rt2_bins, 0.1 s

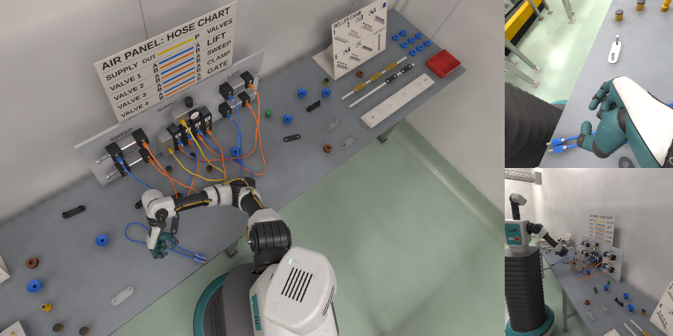R 315 -267 966, -59 38 -71, 76 55 -33, 11, tips 18 29 107, 17 65 108, 6 43 74, -10 40 66, -21 39 60. Base. Camera 199 23 2301, -16 -41 -90, -98 14 11

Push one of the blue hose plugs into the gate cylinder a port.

0 125 128 127 129 123 135 227 128 128 128 128 128 128 128 128 128 128 128 128 128 128 128 128 128 128
